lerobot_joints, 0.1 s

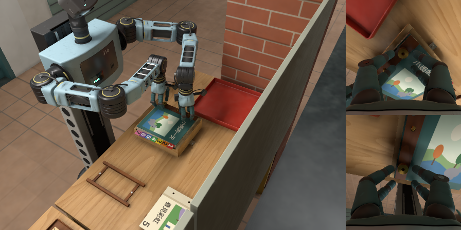R joints 91 -8 -97 92 -89 83 -4, 312 134 94, -1 0 -100, 24 -97 0, 35, tips 19 -26 131, 19 25 131, -19 25 131, -19 -25 131. L joints 83 39 -87 104 -96 89 18, 456 125 94, -1 0 -100, 68 -73 0, 34, tips 19 25 131, 19 -25 131, -19 -25 131, -19 24 131. Torso joints 681. Base. Camera 955 -671 1048, -41 57 -71, 84 54 -5
{"right_j1.pos": 91.0, "right_j2.pos": -8.3, "right_j3.pos": -96.6, "right_j4.pos": 92.2, "right_j5.pos": -89.1, "right_j6.pos": 83.2, "right_j7.pos": -3.5, "right_grip.pos": 31, "right_thumb_x.pos": 19.1, "right_thumb_y.pos": -25.7, "right_thumb_z.pos": 130.8, "right_index_x.pos": 18.6, "right_index_y.pos": 25.3, "right_index_z.pos": 130.7, "right_middle_x.pos": -18.6, "right_middle_y.pos": 24.9, "right_middle_z.pos": 130.8, "right_ring_x.pos": -18.6, "right_ring_y.pos": -25.0, "right_ring_z.pos": 130.9, "left_j1.pos": 82.8, "left_j2.pos": 39.1, "left_j3.pos": -87.4, "left_j4.pos": 104.0, "left_j5.pos": -95.7, "left_j6.pos": 89.4, "left_j7.pos": 17.6, "left_grip.pos": 31, "left_thumb_x.pos": 18.7, "left_thumb_y.pos": 25.4, "left_thumb_z.pos": 130.6, "left_index_x.pos": 18.6, "left_index_y.pos": -25.0, "left_index_z.pos": 131.0, "left_middle_x.pos": -18.6, "left_middle_y.pos": -24.8, "left_middle_z.pos": 130.7, "left_ring_x.pos": -18.6, "left_ring_y.pos": 24.5, "left_ring_z.pos": 130.8, "t1.pos": 681.0, "forward.pos": 0.0, "left.pos": 0.0, "turn_left.pos": 0.0}

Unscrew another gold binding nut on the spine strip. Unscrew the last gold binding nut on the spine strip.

{"right_j1.pos": 91.0, "right_j2.pos": -10.4, "right_j3.pos": -96.5, "right_j4.pos": 89.4, "right_j5.pos": -88.7, "right_j6.pos": 83.2, "right_j7.pos": 30.2, "right_grip.pos": 31, "right_thumb_x.pos": 19.1, "right_thumb_y.pos": -25.5, "right_thumb_z.pos": 130.8, "right_index_x.pos": 18.6, "right_index_y.pos": 26.2, "right_index_z.pos": 130.6, "right_middle_x.pos": -18.6, "right_middle_y.pos": 24.7, "right_middle_z.pos": 130.9, "right_ring_x.pos": -18.6, "right_ring_y.pos": -24.6, "right_ring_z.pos": 130.8, "left_j1.pos": 84.4, "left_j2.pos": 41.3, "left_j3.pos": -89.3, "left_j4.pos": 105.8, "left_j5.pos": -94.6, "left_j6.pos": 88.4, "left_j7.pos": -17.1, "left_grip.pos": 31, "left_thumb_x.pos": 18.7, "left_thumb_y.pos": 25.1, "left_thumb_z.pos": 130.5, "left_index_x.pos": 18.6, "left_index_y.pos": -25.5, "left_index_z.pos": 131.0, "left_middle_x.pos": -18.6, "left_middle_y.pos": -24.8, "left_middle_z.pos": 130.7, "left_ring_x.pos": -18.6, "left_ring_y.pos": 24.3, "left_ring_z.pos": 130.4, "t1.pos": 680.9, "forward.pos": -0.1, "left.pos": 0.0, "turn_left.pos": 0.0}
